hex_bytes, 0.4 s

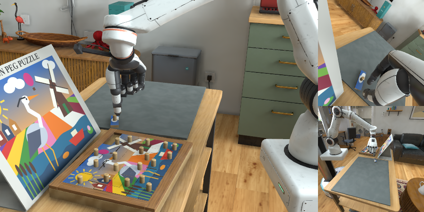R -110 461 1155, 0 100 -1, 3 1 100, 4, tips 22 48 177, 23 84 179, 9 62 106, -14 57 94, -30 55 84. Base. Camera 1301, 1 37 93, 100 -3 0

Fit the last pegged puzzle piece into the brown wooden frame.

8B69A08AA80A7EC8A7F9C800800800800800800800800800800800800800800800800800800
